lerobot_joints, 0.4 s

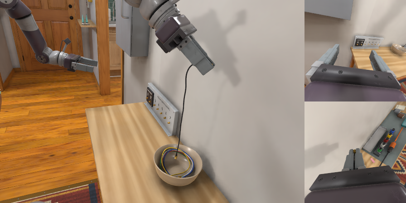R joints 17 16 31 54 139 -42 58, 602 -461 376, 47 -61 -64, -80 -60 -1, 7. L joints 21 -2 77 85 -53 -67 -162, 520 193 186, 88 -44 -18, -44 -90 4, 94. Torso joints 698. Base. Camera 280 -774 499, 47 76 -45, 87 -49 7
{"right_j1.pos": 17.3, "right_j2.pos": 16.4, "right_j3.pos": 30.6, "right_j4.pos": 54.3, "right_j5.pos": 138.9, "right_j6.pos": -42.3, "right_j7.pos": 58.2, "right_grip.pos": 8, "left_j1.pos": 21.4, "left_j2.pos": -1.7, "left_j3.pos": 77.3, "left_j4.pos": 84.7, "left_j5.pos": -52.7, "left_j6.pos": -67.1, "left_j7.pos": -162.0, "left_grip.pos": 100, "t1.pos": 697.9, "forward.pos": 0.0, "left.pos": 0.0, "turn_left.pos": 0.0}

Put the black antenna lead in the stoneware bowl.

{"right_j1.pos": 18.9, "right_j2.pos": 19.6, "right_j3.pos": 29.0, "right_j4.pos": 52.1, "right_j5.pos": 140.1, "right_j6.pos": -41.5, "right_j7.pos": 56.0, "right_grip.pos": 0, "left_j1.pos": 21.4, "left_j2.pos": -1.7, "left_j3.pos": 77.3, "left_j4.pos": 84.7, "left_j5.pos": -52.6, "left_j6.pos": -67.1, "left_j7.pos": -162.0, "left_grip.pos": 100, "t1.pos": 697.9, "forward.pos": 0.0, "left.pos": -0.1, "turn_left.pos": 0.0}
